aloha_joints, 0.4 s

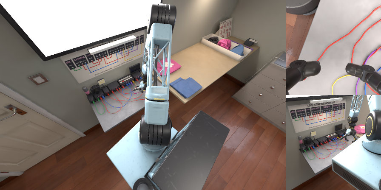R joints 50 46 8 124 -25 12 -33, 439 -350 93, 1 1 -100, 98 22 1, 44, tips 0 -35 158, 30 125 157, 0 32 160, -30 125 157. Torso joints 633. Base. Camera -9 151 995, 41 -42 -81, -72 -69 0
[0.879, 0.796, 0.144, 2.159, -0.437, 0.211, -0.569, 0.29, 0.000, -0.035, 0.158, 0.030, 0.125, 0.157, 0.000, 0.032, 0.160, -0.030, 0.125, 0.157, 0.633, 0.000, 0.000, 0.000]

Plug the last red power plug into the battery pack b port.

[1.027, 0.807, 0.136, 2.150, -0.428, 0.210, -0.603, 0.29, 0.000, -0.035, 0.158, 0.030, 0.125, 0.156, 0.000, 0.032, 0.160, -0.030, 0.125, 0.157, 0.633, 0.000, 0.000, 0.000]
